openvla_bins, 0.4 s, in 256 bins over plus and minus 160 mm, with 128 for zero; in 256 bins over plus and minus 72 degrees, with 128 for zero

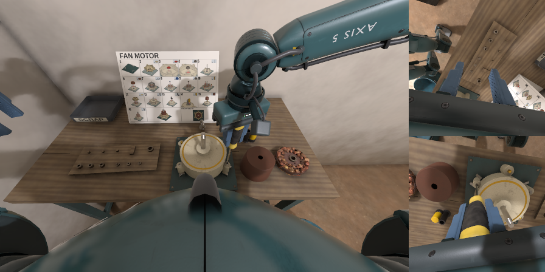R 77 8 386, 0 64 77, -93 28 -24, 29. L -388 -31 282, 0 64 77, -34 -72 60, 44. Base. Head 0 50. Camera 492, 0 -64 -77

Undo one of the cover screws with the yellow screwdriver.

127 128 127 128 71 60 1 128 128 128 128 128 128 103 128 128 128 128 128
